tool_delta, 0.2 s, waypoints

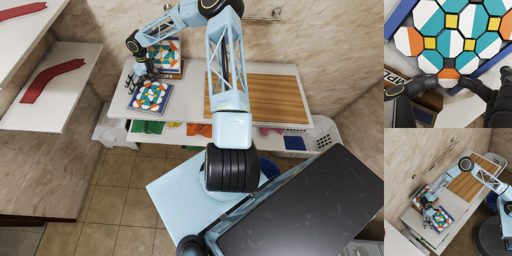R -276 831 773, -4 100 -2, -86 -5 -51, 41, tips 0 -33 158, 30 118 162, 0 32 161, -30 118 162. Camera 854, 0 88 48, 100 0 0

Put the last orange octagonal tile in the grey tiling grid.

R500501494500500500502t500499500m500501500r500500500
